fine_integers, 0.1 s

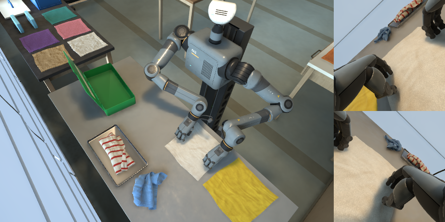R 389 188 18, 0 0 -100, 100 2 0, 33, tips 17 22 124, 26 71 125, 6 72 125, -15 72 121. L 386 387 19, 1 -1 -100, -100 8 -1, 33, tips 17 -22 123, 26 -71 124, 6 -71 125, -15 -72 121. Base. Camera 904 588 1106, -40 -45 -80, -77 64 3
38871,18777,1820,21938,22477,15,3290,1682,2203,12351,2573,7112,12465,560,7174,12450,-1479,7160,12094,38635,38681,1893,21266,-23110,135,3289,1694,-2183,12349,2572,-7105,12443,560,-7138,12510,-1481,-7193,12119,0,0,0

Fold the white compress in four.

38881,18791,1381,21936,22478,16,3324,1687,2172,12356,2565,7131,12468,560,7220,12473,-1496,7153,12098,38637,38695,1492,21268,-23107,132,3287,1708,-2191,12299,2545,-7118,12442,560,-7151,12515,-1523,-7262,12127,-1,0,-3
